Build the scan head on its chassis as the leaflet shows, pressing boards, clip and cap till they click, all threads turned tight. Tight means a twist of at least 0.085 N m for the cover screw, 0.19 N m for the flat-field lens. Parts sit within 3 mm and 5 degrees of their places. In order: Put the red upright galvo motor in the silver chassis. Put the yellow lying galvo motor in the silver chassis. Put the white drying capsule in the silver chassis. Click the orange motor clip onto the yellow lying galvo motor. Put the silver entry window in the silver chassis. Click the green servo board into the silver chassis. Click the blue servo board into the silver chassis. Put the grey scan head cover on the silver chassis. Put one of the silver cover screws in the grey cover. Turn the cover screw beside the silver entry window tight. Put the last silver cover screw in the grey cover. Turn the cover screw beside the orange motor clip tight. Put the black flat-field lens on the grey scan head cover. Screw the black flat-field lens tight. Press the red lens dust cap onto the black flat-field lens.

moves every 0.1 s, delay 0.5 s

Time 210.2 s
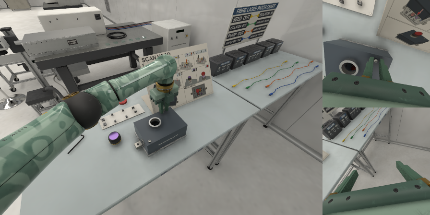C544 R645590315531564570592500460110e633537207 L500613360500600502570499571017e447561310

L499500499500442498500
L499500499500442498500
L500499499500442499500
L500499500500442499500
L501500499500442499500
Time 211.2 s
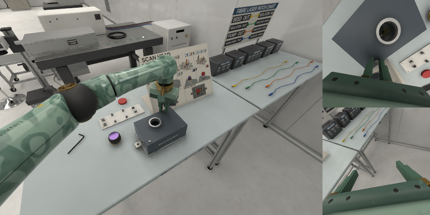C544 R645590315531564570592500460110e633537207 L500613360499600502401499516017e446556311

L500499500500488500483
L500499500500498500500
hold
hold
L500500500
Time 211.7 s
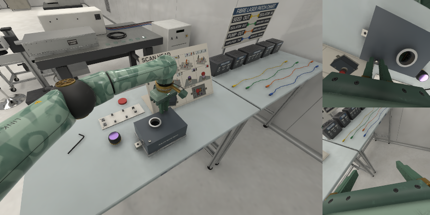C544 R645590315531564570592500460110e633537207 L500613360500600502435501424017e446553311

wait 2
L500500500500524500500e500499500
L500501500500549501500
L500502500500558501500
L500502500500558501500
L500503500500559501500
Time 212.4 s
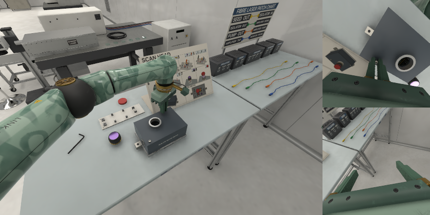C544 R645590315531564570592500460110e633537207 L500613360500600502438501421008e446553311

L501503500499559501500
L501503500499559501500
L501503500500559501500
L501503500500559501500
L501503500500559501500
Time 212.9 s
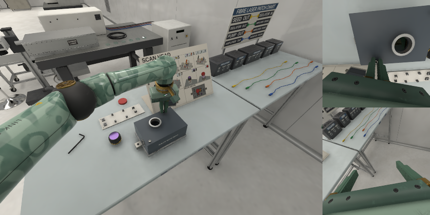C544 R645590316531564570592500460110e633537207 L500613360500600502400500499008e446556311

L502503500500559501500
L502503500500559501500
L502503500500559501500
L502503500500558501500e502503500
L502503500499558501500
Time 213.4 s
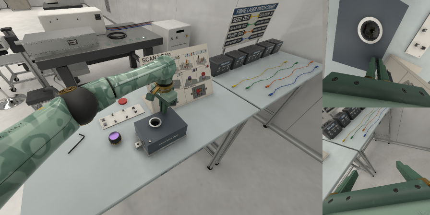C544 R645590316531564570592500460110e633537207 L500613361500600502453498588008e446559310

L502503500499559501500
L502503499500559501500
L502502499500559501500
L502502499499559501500
L502502499499559501500
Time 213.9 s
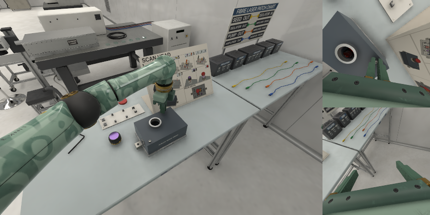C544 R645590316531564570592500460110e633537207 L500613361500600502556499583008e448561310

L502502499500559501500
L501502499500559501500
L501502499499559501500
L501502499499555501500
L501502499499534501500
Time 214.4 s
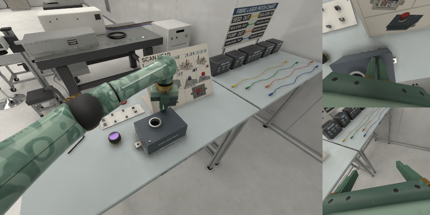C544 R645590316531564570592500460110e633537207 L500613361499600502599501488008e449563309

L501502499500513500500
hold
hold
L501500500
L501499500
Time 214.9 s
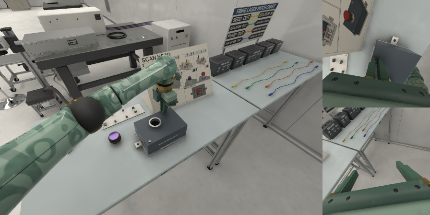C544 R645590316531564570592500460110e633537207 L500613361499600502542502409008e450565308

L501498500
L500497500
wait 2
L501498500
L501499500500500500510
L501499500500500500509
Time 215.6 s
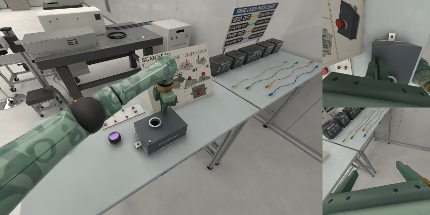C544 R645590315531564570592500460110e633537207 L500613360500600502537502407008e449565308

hold
hold
L499500499500496500500
L499500499500476499500e496497502
L499500499501454499500
L499500500501443499500
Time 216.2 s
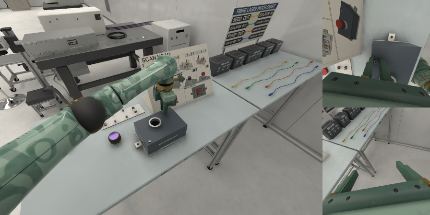C544 R645590315531564570592500460110e633537207 L500613361499600502537502407017e450565308

L499499500500442499500
L500499499500442498500
L500499499500442498500
L499500499500442499500
L500500500500442499500
